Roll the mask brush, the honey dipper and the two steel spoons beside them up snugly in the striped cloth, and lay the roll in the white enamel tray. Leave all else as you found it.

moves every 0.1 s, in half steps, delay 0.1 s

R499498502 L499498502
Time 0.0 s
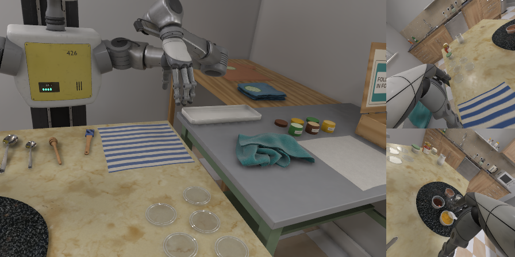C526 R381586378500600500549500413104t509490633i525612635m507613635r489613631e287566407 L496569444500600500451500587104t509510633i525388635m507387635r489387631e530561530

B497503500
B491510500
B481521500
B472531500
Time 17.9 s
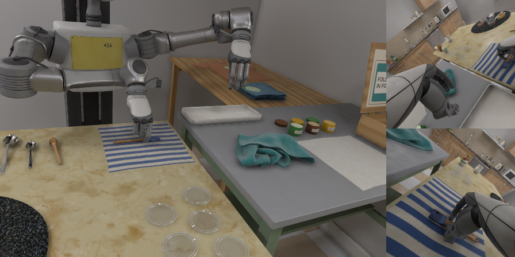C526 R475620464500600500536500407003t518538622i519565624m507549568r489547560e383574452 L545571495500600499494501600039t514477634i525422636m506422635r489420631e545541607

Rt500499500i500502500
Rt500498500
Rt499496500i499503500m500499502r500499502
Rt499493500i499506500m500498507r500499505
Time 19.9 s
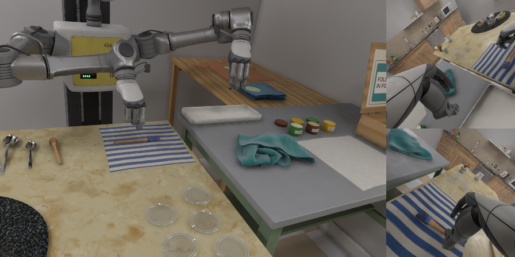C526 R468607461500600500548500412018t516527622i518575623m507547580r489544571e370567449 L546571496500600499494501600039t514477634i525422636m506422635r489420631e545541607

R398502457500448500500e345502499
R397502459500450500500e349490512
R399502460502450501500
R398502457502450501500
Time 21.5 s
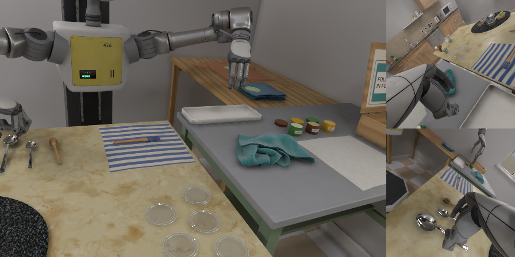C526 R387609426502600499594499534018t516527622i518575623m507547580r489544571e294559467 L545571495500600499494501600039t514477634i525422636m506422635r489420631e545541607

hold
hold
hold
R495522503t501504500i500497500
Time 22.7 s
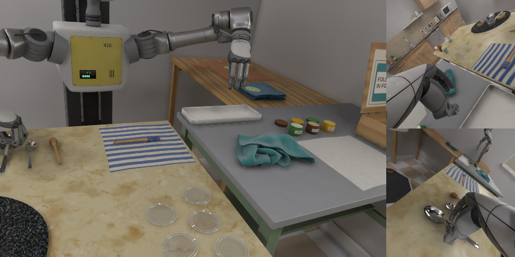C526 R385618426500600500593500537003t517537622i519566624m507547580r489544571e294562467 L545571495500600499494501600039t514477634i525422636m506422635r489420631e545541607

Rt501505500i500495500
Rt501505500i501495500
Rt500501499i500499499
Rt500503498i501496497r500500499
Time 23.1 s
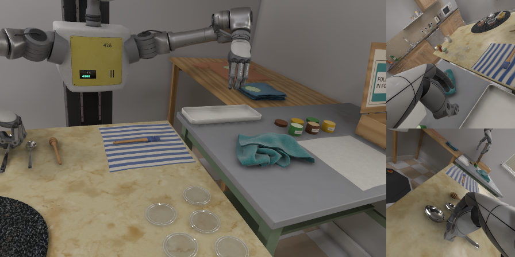C526 R385618426500600500593500537000t518542623i519561625m507547580r489544571e294562467 L545571495500600499494501600039t514477634i525422636m506422635r489420631e545541607

Rt500507497i501493496m500500497r500500497
R500496500t501509497i502491496
R500480500t500508497m500500496r500500497
R499462502t500505498i501495498m500500497r500500497
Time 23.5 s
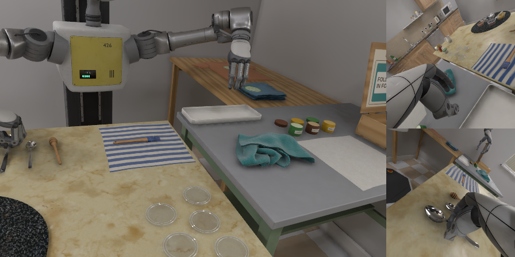C526 R385618426500600500593500537000t518543622i519560623m507547578r489544569e294562467 L545571495500600499494501600039t514477634i525422636m506422635r489420631e545541607

R501430502t500503499i500498499m500500497r500500497
R507408506500502500500t500503499m500500497r500501497e509466498
R532416513500514500500t500503499
R559444520500528500500
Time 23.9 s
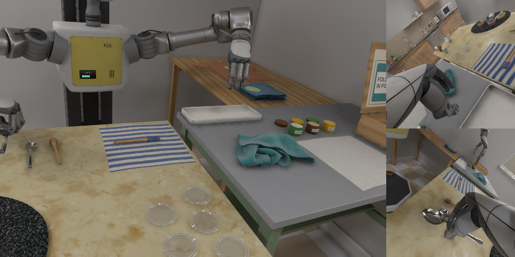C526 R386606426500600500593500537000t519544622i520558623m507547574r489544565e295558467 L545571495500600500494500600039t514477634i525422636m506422635r489420631e545541607

R586474528499542502500
R601492534500548500500
R610500538500552500500
R610500538499552498500
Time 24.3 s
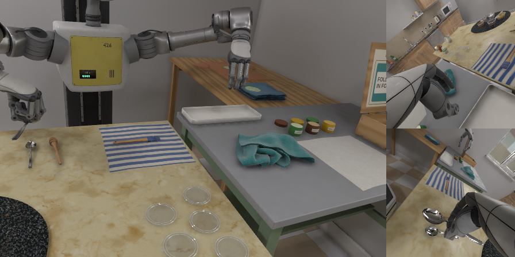C526 R402598431499600500599501511000t519545622i520558623m507547572r489545564e300555464 L545571495500600500494500600039t514477634i525422636m506422635r489420631e545541607

R612500539499552498500
R612500539499552498500
R614500540499552498500e597512456
R612500539499552498500
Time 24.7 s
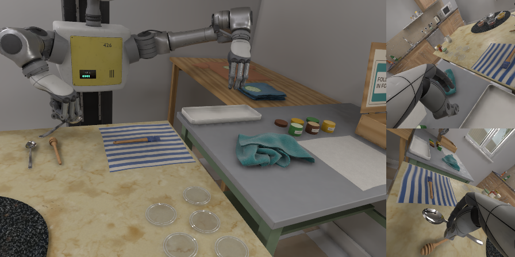C526 R425599439499600501597502474000t519545622i520558623m507547572r489545564e313557456 L545571495500600499494501600039t514477634i525422636m506422635r489420631e545541607

R612500539498550499500
R610502538498550499500
R610502538496552499500
R612500539496554499500
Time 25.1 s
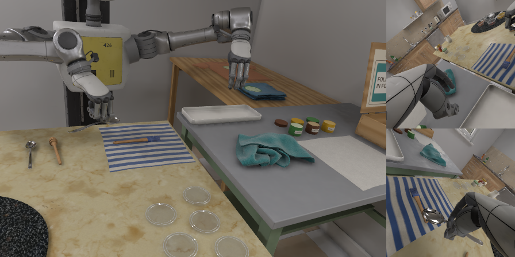C526 R445599445499600501584501446000t519545622i520558623m507547572r489545564e339559449 L545571495500600500494500600039t514477634i525422636m506422635r489420631e545541607

R612500537498552499500e659492509
R608504536498550499500
R591516531498544499500
R570534525498536499500
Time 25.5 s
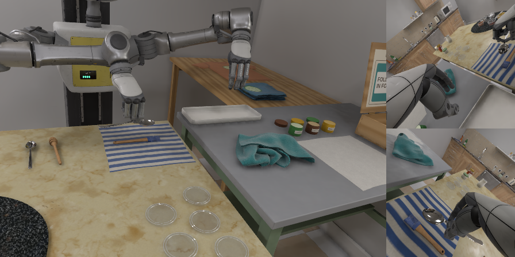C526 R471599453499600501555501416000t519545622i520558623m507547572r489545564e370558450 L546571495500600500494500600039t514477634i525422636m506422635r489420631e545542607

R539560515498522499500
R514576508
R499568502
R498546501
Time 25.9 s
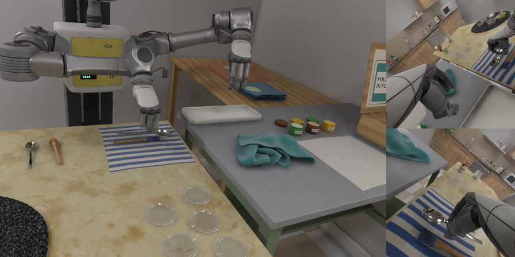C526 R481608457499600500539500408000t519545622i520558623m507547572r489545564e385564453 L546571496500600499494501600039t514477634i525422636m506422635r489420631e545542607

R498522501
hold
hold
hold
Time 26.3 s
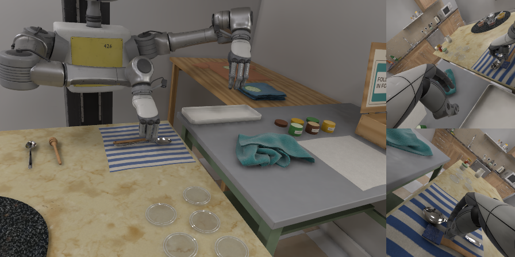C526 R481617457500600500539500408000t519544622i520558623m507547572r489545564e385568453 L545571496500600499494501600039t514477634i525422636m506422635r489420631e545542607

Rt501503498i500499500m500500501r500500501
Rt501502499
Rt500501500m500501500r500500501
Rt500499500i500501500m500500499r500500499
Rr500500499
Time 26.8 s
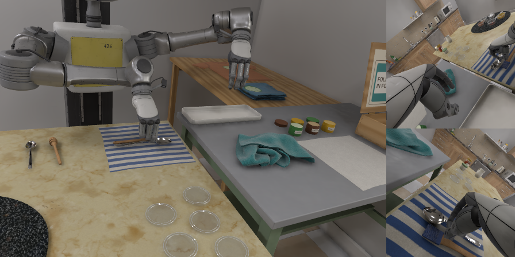C526 R481617457500600500539500408000t519544622i520558623m507547573r489545565e385568453 L545571495500600499494501600039t514477634i525422636m506422635r489420631e545542607

Rt500499500i500502500
Rt500499500
Rt499496500i499504500
Rt499492500i499507500m500500503r500499502
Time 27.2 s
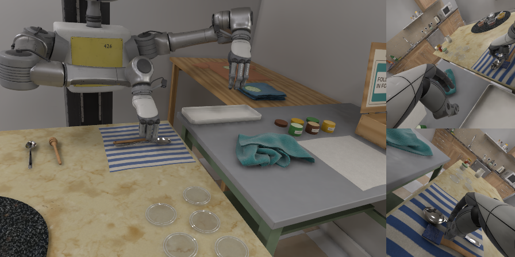C526 R481617457500600500539500408000t518543622i520560623m507547572r489545564e385568453 L545571495500600499494501600039t514477634i525422636m506422635r489420631e545542607

Rt498489500i498510500m500500505r500499505
Rt498488501i498511501m499500506r500499506
Rt499491501i499508501m499500505
hold
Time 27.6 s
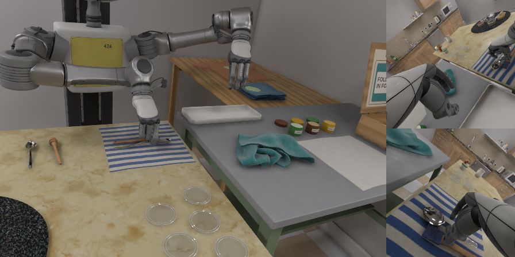C526 R481617457500600500539500408010t517532622i518570623m507547577r489543568e385568453 L545571495500600499494501600039t514477634i525422636m506422635r489420631e545542607

Rt500498500r500500501
Rr500500501
hold
R498496499
Re502492501
R498494501
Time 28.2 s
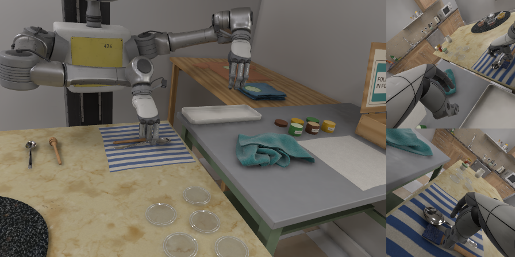C526 R481617457500600500539500408017t516527623i518575624m506547580r489543571e385568453 L545571495500600499494501600039t514477634i525422636m506422635r489420631e545542607

R496488501
R492462500
R481436493500494500500
R451444482500474500500
